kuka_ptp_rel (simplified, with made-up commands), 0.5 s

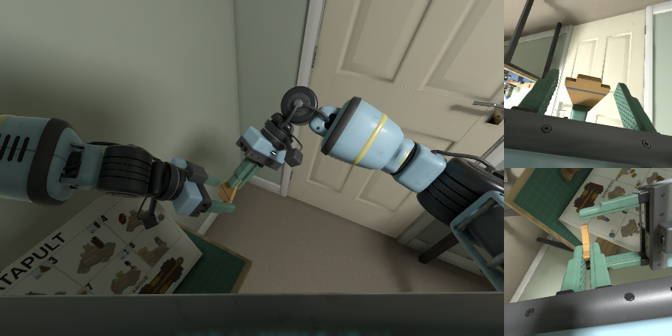R joints 75 21 -68 87 -72 78 -149, 408 32 255, -35 63 -69, -32 61 72, 7. L joints 110 45 -120 128 55 -29 -141, 393 67 231, 32 -62 -72, 89 47 0, 72. Torso joints 518. Base. Camera 90 -1 642, 68 0 -73, -1 -100 0

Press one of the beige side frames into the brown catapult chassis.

R: PTP_REL {A1 1.76, A2 1.15, A3 1.46, A4 -0.37, A5 1.88, A6 2.33, A7 -0.05}
R: GRIP(0.1)
L: PTP_REL {A1 10.73, A2 2.29, A3 -3.10, A4 4.95, A5 12.78, A6 -6.37, A7 -2.90}
